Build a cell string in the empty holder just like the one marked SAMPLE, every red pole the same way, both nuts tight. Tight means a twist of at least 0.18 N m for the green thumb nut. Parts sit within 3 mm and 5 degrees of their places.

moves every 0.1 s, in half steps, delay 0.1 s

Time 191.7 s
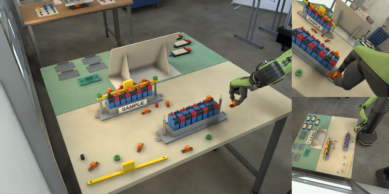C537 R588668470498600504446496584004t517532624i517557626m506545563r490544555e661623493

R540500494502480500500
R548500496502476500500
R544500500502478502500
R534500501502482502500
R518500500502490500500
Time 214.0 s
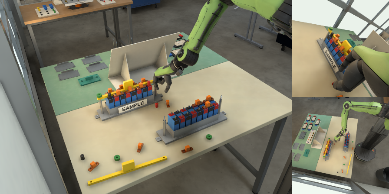C537 R509671503496600502411496545016t515525625i515569626m506543574r490540566e573563503

R490500543491466495500
R502498544491466495500
R512498543489468495500
R524496542489468495500
R534492541492466497500
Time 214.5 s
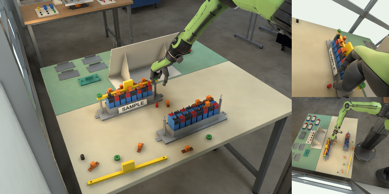C537 R509671514502600493401503515016t515525625i515569626m506543574r490540566e576565503

R542486538492464497500
R541482534492468497500
R537482527492474497500
R524486516494482499500
R511492505
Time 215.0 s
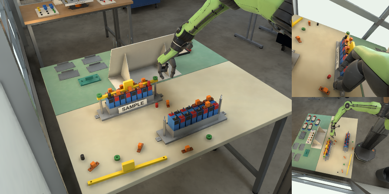C537 R519667523507599488401506487016t515525625i515569626m506543574r490540566e579568504

R502498500
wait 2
R500502498
R500512500e498512500
R500528500e498528500
R498542500e500540500
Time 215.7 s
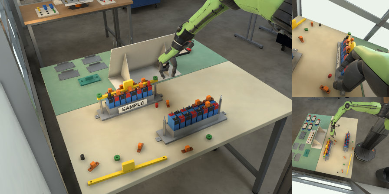C537 R520668524508599487401506485016t515525625i515569626m506543574r490540566e579569504

R498550500e502546500
R498556500e504548500
R498554500e504546500
R498550502e502544500
R498548502e500544500
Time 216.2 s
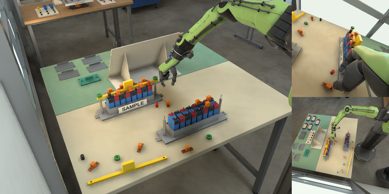C537 R520681523507599488401505486016t515525625i515569626m506543574r490540566e580581504

R498548502e500544500
R496546502e500544500
R496546502e500544500
R498546500e500544500
R498540500e496542500
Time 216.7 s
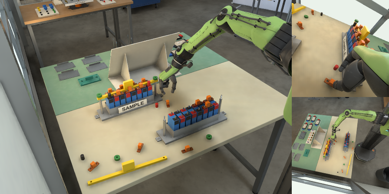C537 R520693524507599488401505486016t515525625i515569626m506543574r490540566e580593504

R498528502e494532499
hold
hold
hold
hold
